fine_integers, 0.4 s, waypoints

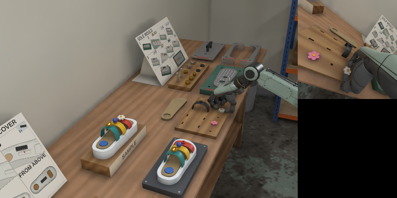R 525 27 14, 0 0 -100, 100 5 0, 20, tips 23 29 129, 23 84 130, 8 53 89, -14 48 80. Base. Camera -125 1301 879, 57 -66 -49, -77 -64 -4
52523,2676,1399,21587,22808,63,2023,2274,2885,12928,2292,8369,13022,823,5267,8948,-1364,4850,7985,0,0,0

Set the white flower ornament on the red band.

52463,2679,1279,21594,22819,23,1206,2174,3484,12827,2293,7867,13020,824,5270,8902,-1363,4849,7995,-12,0,1
